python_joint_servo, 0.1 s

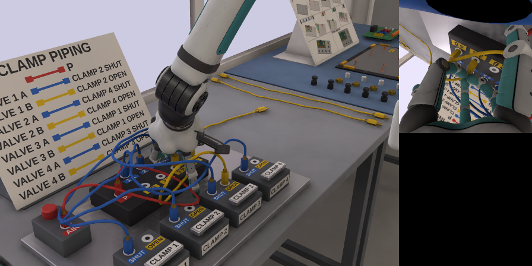R joints -39 48 103 -66 42 45, 584 228 93, 48 -40 -79, 65 76 1, 3, tips 0 -9 133, 100 -32 139, 5 9 133, -7 7 133, -106 -34 136. Torso joints 802. Base. Camera -2 843 558, 57 -69 -45, -77 -64 -1
arm.servo_j([-0.679, 0.837, 1.797, -1.146, 0.729, 0.788])
arm.gripper.move(0.003)
arm.move_thumb(0.000, -0.009, 0.133)
arm.move_index(0.100, -0.032, 0.139)
arm.move_middle(0.005, 0.009, 0.133)
arm.move_ring(-0.007, 0.007, 0.133)
arm.move_little(-0.106, -0.034, 0.136)
torso.move(0.802)
base.move(0.000, 0.000, 0.000)

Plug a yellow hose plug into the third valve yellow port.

arm.servo_j([-0.676, 0.843, 1.797, -1.149, 0.724, 0.789])
arm.gripper.move(0.000)
arm.move_thumb(0.000, -0.001, 0.127)
arm.move_index(0.097, -0.031, 0.141)
arm.move_middle(0.001, 0.001, 0.127)
arm.move_ring(-0.001, 0.001, 0.127)
arm.move_little(-0.102, -0.033, 0.138)
